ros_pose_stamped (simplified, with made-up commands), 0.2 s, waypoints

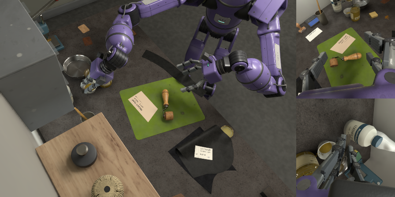R 751 -475 121, 27 -56 -79, 33 -71 62, 11. L 586 -62 208, 29 -74 -61, -93 -37 0, 100. Camera 1301 -9 1148, -50 -14 -85, -39 92 8
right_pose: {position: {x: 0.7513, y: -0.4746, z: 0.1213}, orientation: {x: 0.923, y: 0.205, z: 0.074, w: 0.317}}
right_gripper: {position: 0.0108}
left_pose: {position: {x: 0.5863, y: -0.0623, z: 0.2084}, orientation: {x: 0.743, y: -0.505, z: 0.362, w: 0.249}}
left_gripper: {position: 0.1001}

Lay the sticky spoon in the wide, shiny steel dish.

right_pose: {position: {x: 0.7336, y: -0.4982, z: 0.1229}, orientation: {x: 0.942, y: 0.213, z: 0.084, w: 0.245}}
right_gripper: {position: 0.0000}
left_pose: {position: {x: 0.5861, y: -0.0626, z: 0.2085}, orientation: {x: 0.743, y: -0.504, z: 0.362, w: 0.249}}
